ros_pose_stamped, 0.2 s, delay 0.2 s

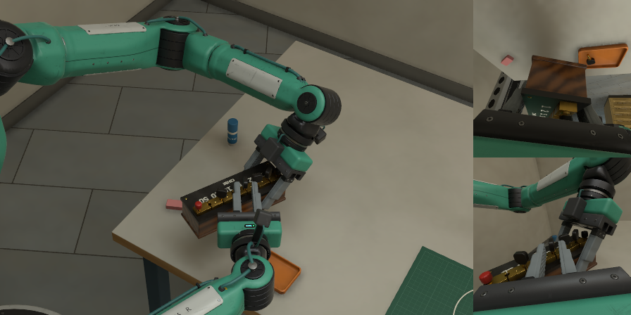R 526 327 977, -43 90 -1, 90 43 -1, 22. L 528 375 928, -36 -50 -79, 81 -58 0, 70. Camera 816 -473 1942, -25 65 -72, 92 38 2
right_pose: {position: {x: 0.5255, y: 0.3265, z: 0.9769}, orientation: {x: -0.385, y: -0.599, z: -0.372, w: 0.596}}
right_gripper: {position: 0.0216}
left_pose: {position: {x: 0.5283, y: 0.3752, z: 0.9278}, orientation: {x: 0.841, y: 0.432, z: -0.290, w: 0.146}}
left_gripper: {position: 0.0699}

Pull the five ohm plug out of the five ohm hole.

right_pose: {position: {x: 0.5250, y: 0.3264, z: 0.9766}, orientation: {x: -0.385, y: -0.599, z: -0.372, w: 0.596}}
right_gripper: {position: 0.0000}
left_pose: {position: {x: 0.5283, y: 0.3753, z: 0.9298}, orientation: {x: 0.839, y: 0.431, z: -0.295, w: 0.149}}
left_gripper: {position: 0.0599}
